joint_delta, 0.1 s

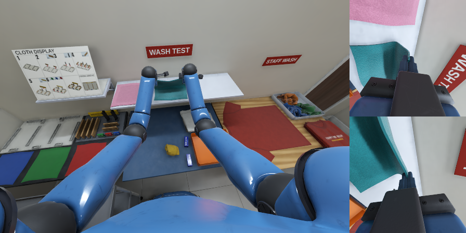R joints -7 49 71 -7 -74 -82, 830 -153 1268, 72 -3 -69, 69 -3 72, 3. L joints -14 51 67 -8 -72 101, 825 56 1268, 72 -4 -69, 69 -4 72, 6. Torso joints 842. Base. Head -6 52. Camera 105 -8 1761, 61 -7 -79, -11 -99 0

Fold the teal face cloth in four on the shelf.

R500487513498510500497 L498488510493511500494 B500500500 E500500
